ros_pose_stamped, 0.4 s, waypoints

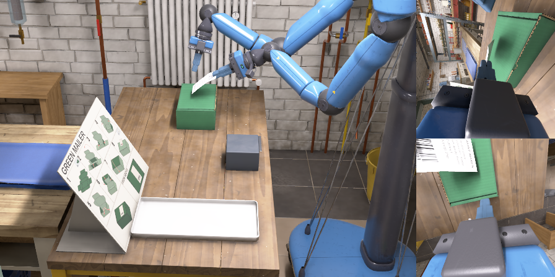R 657 -294 149, 26 29 -92, 97 -7 25, 0. L 574 -174 174, 90 -6 -43, -43 3 -90, 0. Base. Camera 644 1732 1008, -2 -86 -51, -100 2 0
right_pose: {position: {x: 0.6571, y: -0.2942, z: 0.1493}, orientation: {x: -0.703, y: -0.683, z: -0.198, w: 0.016}}
right_gripper: {position: 0.0000}
left_pose: {position: {x: 0.5741, y: -0.1737, z: 0.1743}, orientation: {x: -0.577, y: 0.617, z: -0.389, w: 0.366}}
left_gripper: {position: 0.0004}
base: {forward: 0.0000, left: 0.0000, turn_left: 0.000}

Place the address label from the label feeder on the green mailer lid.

right_pose: {position: {x: 0.6570, y: -0.2937, z: 0.1495}, orientation: {x: -0.703, y: -0.683, z: -0.198, w: 0.016}}
right_gripper: {position: 0.0005}
left_pose: {position: {x: 0.6038, y: -0.1825, z: 0.1599}, orientation: {x: -0.552, y: 0.592, z: -0.430, w: 0.400}}
left_gripper: {position: 0.0000}
base: {forward: 0.0000, left: -0.0001, turn_left: 0.000}
